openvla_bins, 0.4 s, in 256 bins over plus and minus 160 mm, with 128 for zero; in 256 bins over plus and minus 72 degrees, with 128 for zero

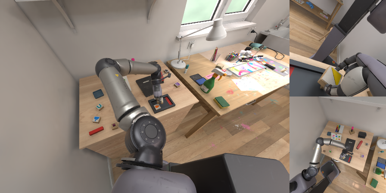R 103 21 652, 20 61 76, -7 79 -61, 22, tips 12 15 104, 13 62 105, 5 38 53, -8 35 47. Base. Head -83 52. Camera 1409, 0 -62 -79

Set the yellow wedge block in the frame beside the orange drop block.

142 139 140 128 107 101 23 128 128 128 128 128 128 128 128 128 128 128 128 128 128 128 128 128
